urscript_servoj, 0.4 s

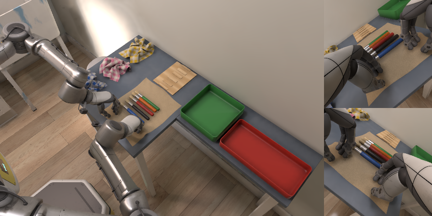R joints 47 58 -69 131 27 -69 82, 556 -137 17, -1 14 -99, 98 18 1, 17, tips 16 34 134, 25 67 136, 6 66 135, -11 68 131. L joints 76 41 -80 111 -136 67 -92, 556 -1 17, -2 -13 -99, -98 17 0, 17, tips 16 -34 134, 24 -68 135, 6 -67 135, -11 -68 131. Torso joints 629. Base. Camera 336 -660 968, 35 44 -83, 72 -69 -7
servoj([0.8263, 1.0096, -1.2102, 2.2866, 0.4708, -1.2045, 1.4259]) # right
rq_move(214) # right
set_thumb([0.016, 0.034, 0.134]) # right
set_index([0.025, 0.067, 0.136]) # right
set_middle([0.006, 0.066, 0.135]) # right
set_ring([-0.011, 0.068, 0.131]) # right
servoj([1.3309, 0.7225, -1.4014, 1.9327, -2.3722, 1.1760, -1.6087]) # left
rq_move(213) # left
set_thumb([0.016, -0.034, 0.134]) # left
set_index([0.024, -0.068, 0.135]) # left
set_middle([0.006, -0.067, 0.135]) # left
set_ring([-0.011, -0.068, 0.131]) # left
set_torso([0.629])
set_base([0.000, 0.000, 0.0000])

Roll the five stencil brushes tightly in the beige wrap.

servoj([0.8311, 1.0138, -1.2059, 2.2926, 0.4803, -1.2083, 1.4255]) # right
rq_move(199) # right
set_thumb([0.016, 0.032, 0.134]) # right
set_index([0.025, 0.070, 0.135]) # right
set_middle([0.006, 0.070, 0.136]) # right
set_ring([-0.011, 0.070, 0.131]) # right
servoj([1.3363, 0.7265, -1.3982, 1.9355, -2.3636, 1.1777, -1.6112]) # left
rq_move(198) # left
set_thumb([0.016, -0.031, 0.134]) # left
set_index([0.025, -0.071, 0.135]) # left
set_middle([0.006, -0.071, 0.135]) # left
set_ring([-0.012, -0.070, 0.131]) # left
set_base([0.000, 0.000, 0.0001])
